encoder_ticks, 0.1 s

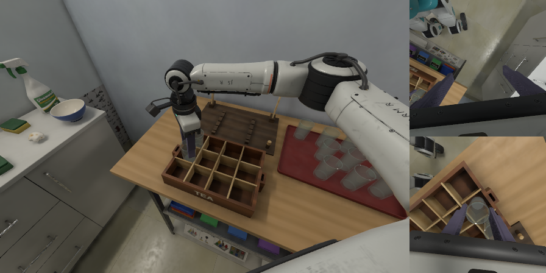R joints 90 20 -95 80 -89 85 -35, 516 -78 89, 1 0 -100, 100 10 1, 55. L joints -5 124 28 114 -50 92 -144, 337 330 322, 0 0 -100, 0 100 0, 128. Torso joints 371. Base. Head -17 46. Camera 147 -24 521, 67 -21 -72, -30 -96 0
3073,2275,966,2961,1030,3011,1648,55,1987,3462,2364,3350,1474,3099,405,128,371,0,0,2048,1853,2568

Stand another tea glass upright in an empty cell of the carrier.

3064,2274,962,2959,1023,3002,1648,66,1988,3462,2364,3350,1474,3099,406,128,371,0,0,2048,1854,2568
